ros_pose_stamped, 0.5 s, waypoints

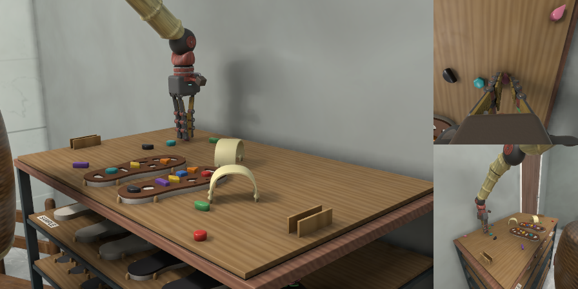R 768 -30 41, 0 0 -100, 100 -3 0, 18. Base. Camera -279 -1153 369, 71 67 -24, 68 -73 -3
pose: {position: {x: 0.7681, y: -0.0299, z: 0.0410}, orientation: {x: -0.719, y: -0.695, z: -0.001, w: 0.000}}
gripper: {position: 0.0181}
base: {forward: 0.0000, left: 0.0000, turn_left: 0.000}

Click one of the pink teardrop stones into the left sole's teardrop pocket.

pose: {position: {x: 0.7347, y: -0.0457, z: 0.0798}, orientation: {x: -0.795, y: -0.606, z: -0.001, w: -0.002}}
gripper: {position: 0.0089}
base: {forward: 0.0001, left: 0.0001, turn_left: 0.000}
